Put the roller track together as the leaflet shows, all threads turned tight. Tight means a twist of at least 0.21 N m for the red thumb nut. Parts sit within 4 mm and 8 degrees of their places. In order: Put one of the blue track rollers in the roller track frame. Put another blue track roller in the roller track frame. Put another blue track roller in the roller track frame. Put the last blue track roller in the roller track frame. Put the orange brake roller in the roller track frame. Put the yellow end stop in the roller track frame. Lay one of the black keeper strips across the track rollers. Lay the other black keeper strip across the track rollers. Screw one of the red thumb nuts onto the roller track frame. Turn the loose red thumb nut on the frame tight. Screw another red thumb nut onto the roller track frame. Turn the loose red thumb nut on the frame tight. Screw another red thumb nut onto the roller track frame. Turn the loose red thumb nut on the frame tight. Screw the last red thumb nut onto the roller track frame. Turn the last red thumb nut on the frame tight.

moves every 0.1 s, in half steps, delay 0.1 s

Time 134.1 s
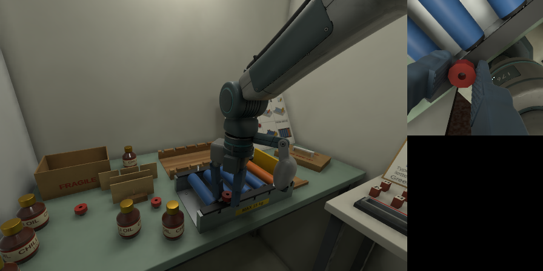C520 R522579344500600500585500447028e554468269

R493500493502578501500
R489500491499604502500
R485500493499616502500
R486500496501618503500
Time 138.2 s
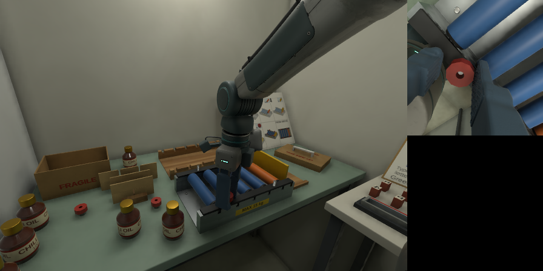C520 R521579349500600500545500589039e552468273

hold
hold
R498500499
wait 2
R501502498
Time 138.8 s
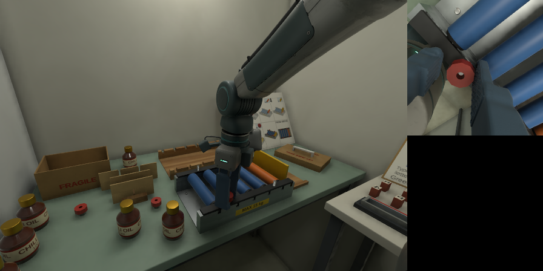C520 R521579349500600500545500589039e552468273

hold
R501496498
R498470499500498500500
R492444497500492500500
R467438495499468494500
R441450495497442491500
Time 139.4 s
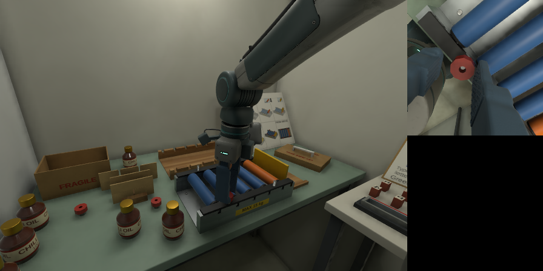C520 R519571349500600500540500592039e554468270

R416478493497420486500
R400500493500406486500
R393510493501400487500
R393510495504400486500
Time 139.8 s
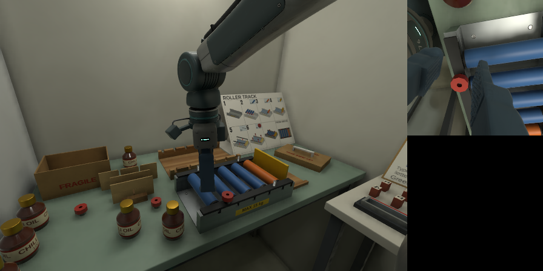C520 R500566348511599503478500598039e547469278

R393510495508400488500
R392512494510398492500
R391510496512398493500
R389510495513398494500
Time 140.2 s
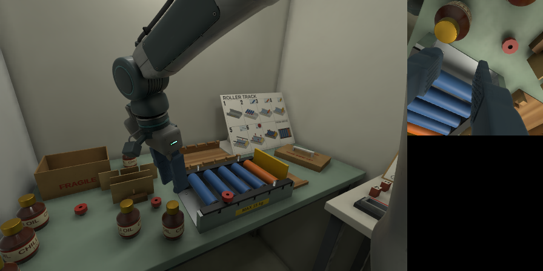C520 R477568347512598518416500555039e537470283

R386510496516398498500
R387510494515398503500
R387508494514398504500
R387508494515400507500
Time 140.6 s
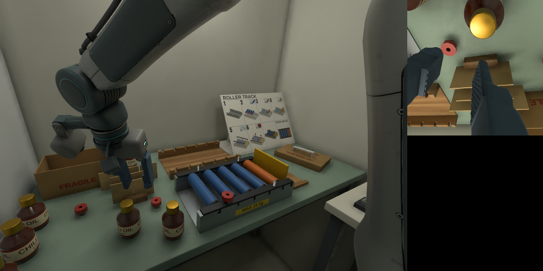C520 R452570346494595532402501481039e531472284

R390508493513402509500
R395508489510406511500
R404518490509414513500
R416532493507424512500
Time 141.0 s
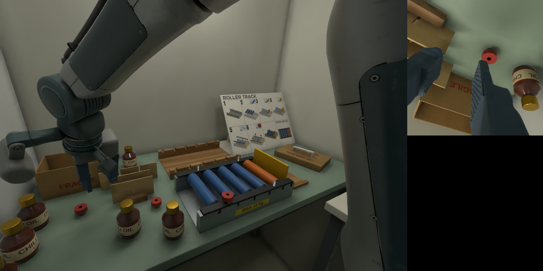C520 R428572344467591525439500420039e524474288

R441548495503444509500
R469560499502470508500
R490550501501490506500
R500524500
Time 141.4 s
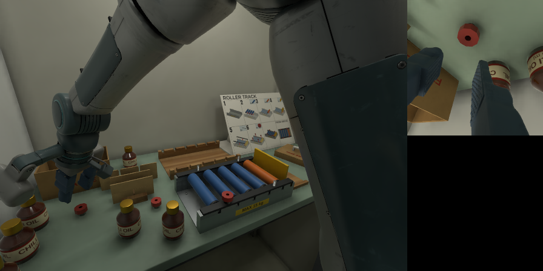C520 R417582343455588514470500404039e516478293

hold
R503500499500500500500
hold
hold
hold
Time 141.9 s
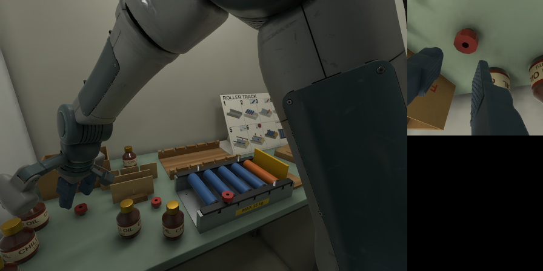C520 R417584343455588514471500404039e516478293

hold
R503500499
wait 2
R503502499
R503518502500502500500
R505538503499506502500
R503546502
R504542500
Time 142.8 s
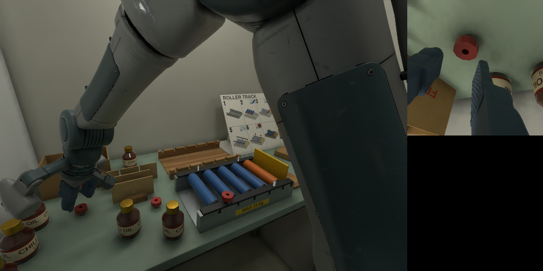C520 R417589344455588515468500405039e513479295

R503526502
hold
hold
R502502501500500500479
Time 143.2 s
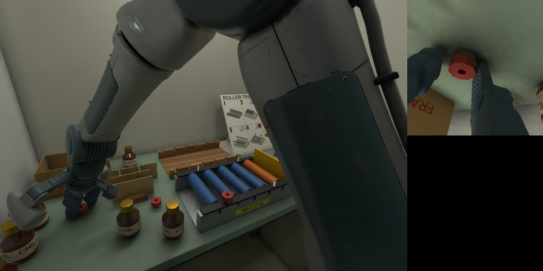C520 R418593344455588515468500405039e512480296

hold
hold
hold
hold
hold
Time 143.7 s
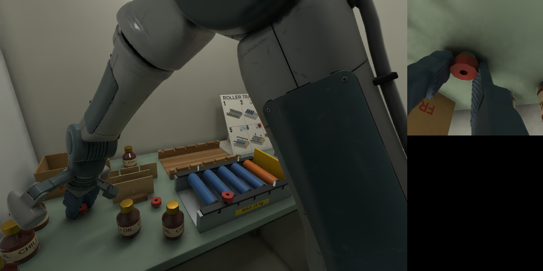C520 R418593344455588515468500405027e512480296

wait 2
R503470499
R506436502
R517418506500502500500
R528420511500506500500
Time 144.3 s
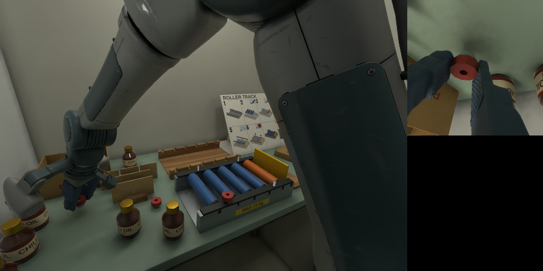C520 R419582345455588515467500405027e518477293

R545424522500510500500
R561432530500512500500
R578450541500516500500
R591466547501518498500
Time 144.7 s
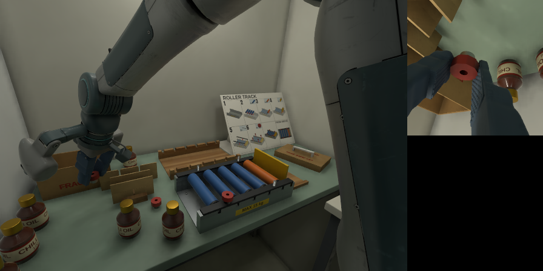C520 R432567352456588519459499409027e530473289

R597480548501518498500
R599486550500520500500
R601490551498522499500
R601490551499520497500
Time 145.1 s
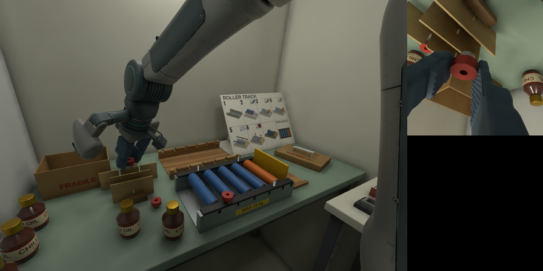C520 R453563363459588524446498416027e540470285

R599490550501520498500
R599490550501520498500
R601490551501520498500
R601498551501520498500
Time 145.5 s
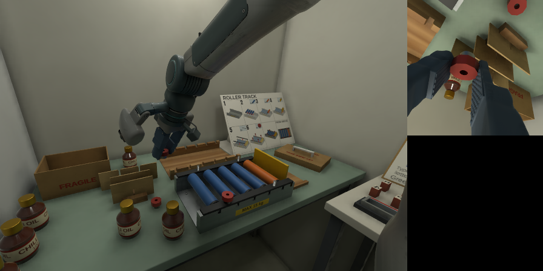C520 R474561374463588530435498424027e547469281

R596512547501520498500
R586528544501518498500
R561546530501512498500
R536556518501508498500
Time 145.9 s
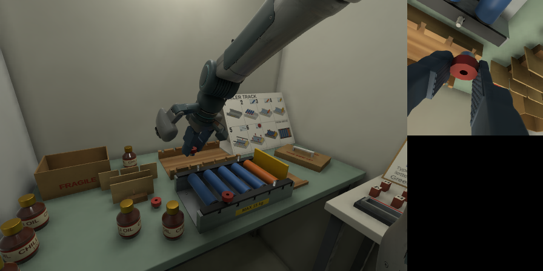C520 R492565383467588534426498433027e548469283

R515540507
R504514500
hold
hold
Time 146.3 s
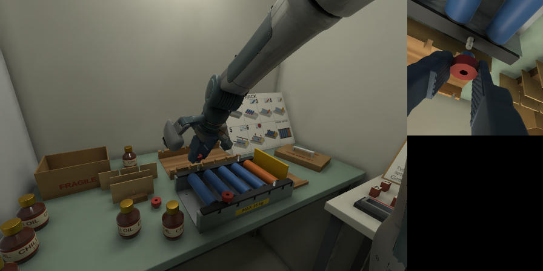C520 R493570384468588535425499434027e548469285

hold
hold
hold
R499502497
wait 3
R502510501499500502500
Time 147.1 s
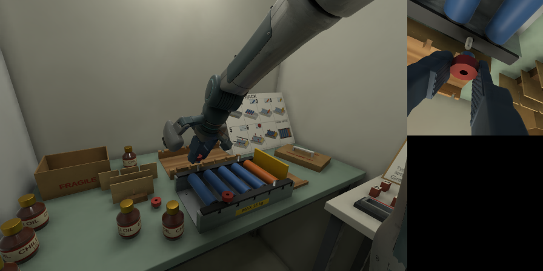C520 R493571384468588535425499434027e547469285

R503518502
R503522499
R501520498502500501500
R501520498
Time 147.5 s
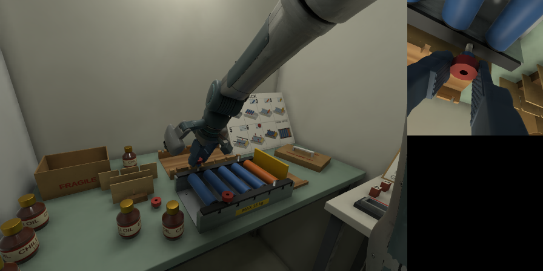C520 R493574384467588535425498434027e547470287

R501522498
R501514498
hold
hold
R501506498500500500511
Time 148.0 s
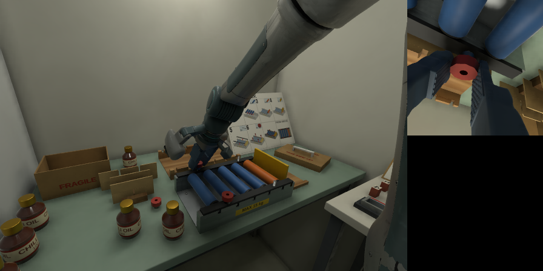C520 R494577384467588535425498434027e546470288

hold
R500504500
hold
R499500494498486496500
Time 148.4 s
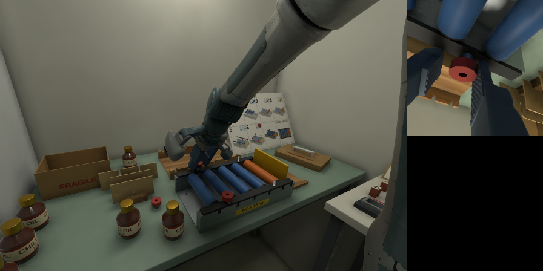C520 R494577384467588535425498434038e546470288

R500500488493458488500
R505502482488428478500
R512504482486406467500
R521506485487396458500
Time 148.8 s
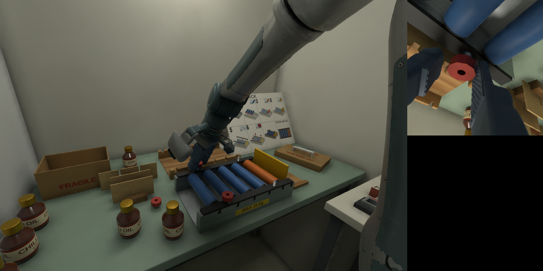C520 R494577381468593516456501410038e544472296

R525506490493394452500
R525504495503394459500
R523502501508392469500
R520500506507392481500
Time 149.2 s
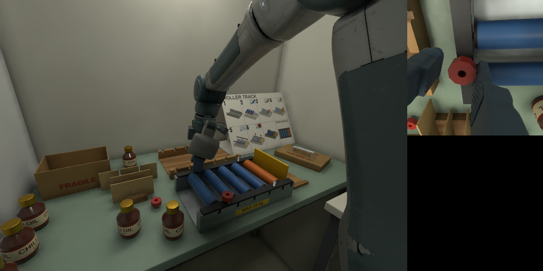C520 R499578380494600498535501406038e539474303

R515500510505392492500
R511502512502394497500
R509502513501394498500
R502502511500402500500
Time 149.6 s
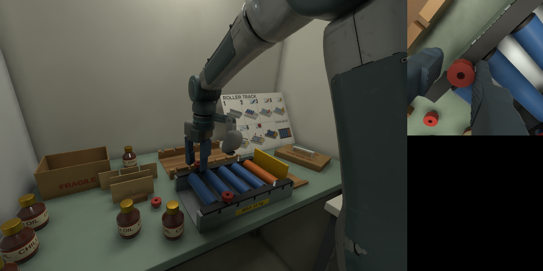C520 R502578382500600500592500461038e538475305

R498500511500416500500
R496500507502442501480
R497502501
R498502499500496500500
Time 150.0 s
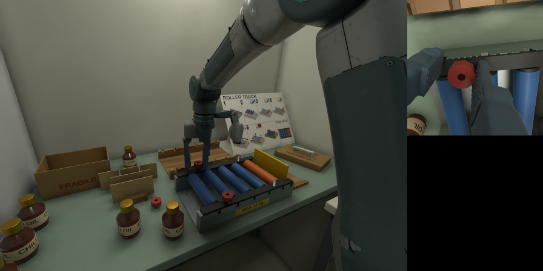C520 R502578384499600500599501514032e538476306

hold
R498502499502512501500
R498504496502532501500
R498504492500562500500
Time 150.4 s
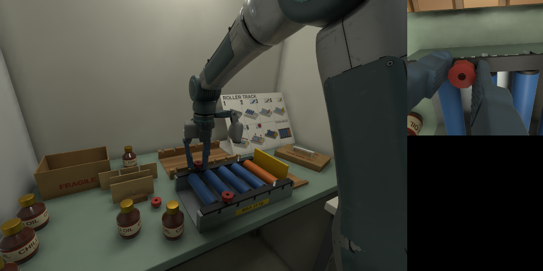C520 R502578384500600500600500509028e538476306

R496504488500594500500
R493504486500614500500
R490504486499620502500
R486504489501620503500
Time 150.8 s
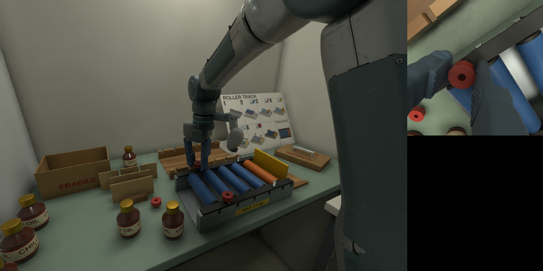C520 R502578382500600500581500441028e538475304

R483504489501620503500
R481504493501620503500
R481504497499620502500
R482504502499620502500
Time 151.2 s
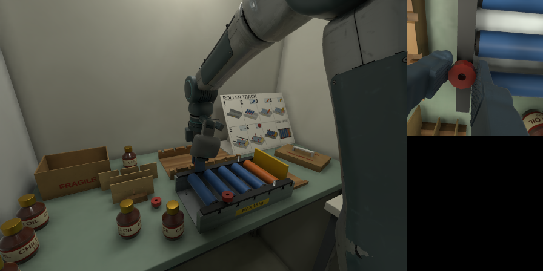C520 R499578380501600500505500400027e537475304

R482504505501620503500
R483502508501620503500
R485502512501620503500
R487502513502620504500
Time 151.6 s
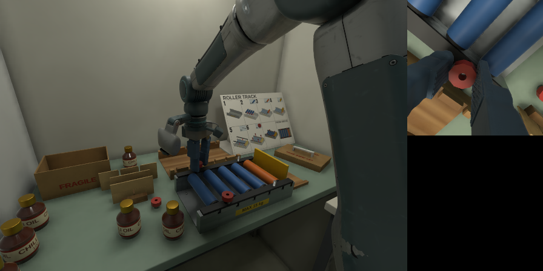C520 R496578381501600499425500434027e535476306

R490502515502620504500
R494502517502620504500
R498504518503620502500
R501504517503620502500
